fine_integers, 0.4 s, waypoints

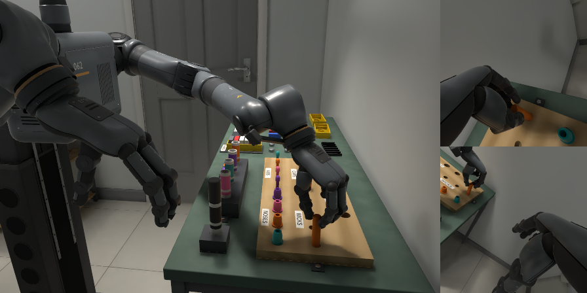R 407 -450 213, 0 0 -100, 100 0 0, 96, tips 17 -13 122, 29 106 123, 6 107 125, -18 107 121. L 670 -217 66, 0 -1 -100, -80 60 0, 13, tips 17 -31 123, 25 -63 124, 6 -58 125, -13 -40 66. Base. Camera 589 -787 412, -17 92 -34, 99 17 -3
40661,-44994,21316,-22211,-22211,-2,9600,1683,-1270,12193,2906,10596,12350,560,10699,12461,-1797,10678,12108,66982,-21717,6634,14000,-28083,115,1303,1727,-3065,12334,2493,-6254,12417,560,-5783,12461,-1311,-4018,6629,0,0,0

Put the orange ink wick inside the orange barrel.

40660,-44992,21322,-22210,-22217,-7,9600,1682,-1267,12195,2905,10594,12351,560,10697,12462,-1797,10676,12109,66982,-21752,7227,13994,-28078,111,1036,1634,-3024,12347,2475,-5672,12420,560,-5686,12388,-1319,-4016,6639,4,1,4
